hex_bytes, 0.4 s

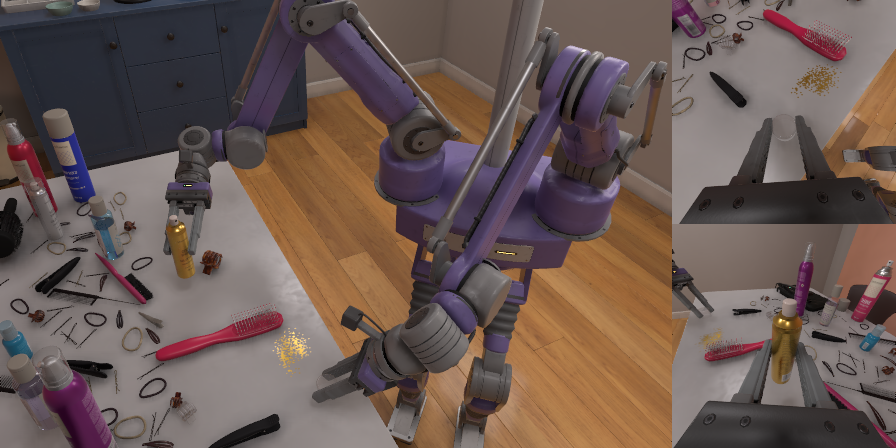R -291 641 743, 0 34 -94, -100 0 0, 33. L -19 734 511, -62 75 22, 34 0 94, 33. Camera 767, 0 62 79, 100 0 0

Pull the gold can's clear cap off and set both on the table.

5519197CF74B80B845B5C7A080086F800800800A93
